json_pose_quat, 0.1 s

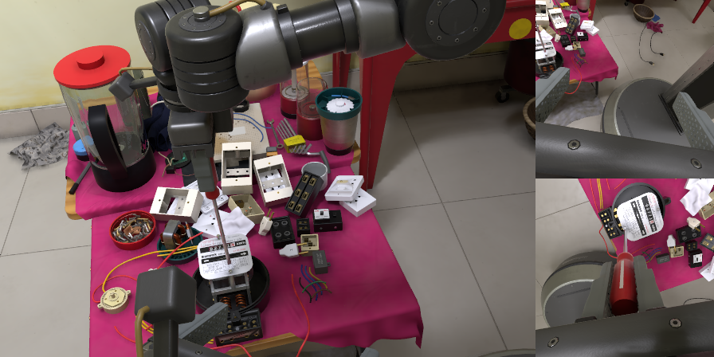R 444 -306 299, 0 0 -100, -7 -100 0, 20. L 369 45 428, -45 -74 -49, -87 50 5, 110. Camera 371 296 808, -1 -75 -66, -99 8 -9
{"right": {"position": [0.444, -0.306, 0.299], "rotation": [0.001, 0.999, -0.034, 0.000], "gripper": 0.020}, "left": {"position": [0.369, 0.045, 0.428], "rotation": [0.446, 0.444, -0.741, 0.233], "gripper": 0.110}}

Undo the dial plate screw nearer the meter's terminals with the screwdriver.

{"right": {"rotation": [0.001, 0.999, -0.036, 0.000], "gripper": 0.000}}
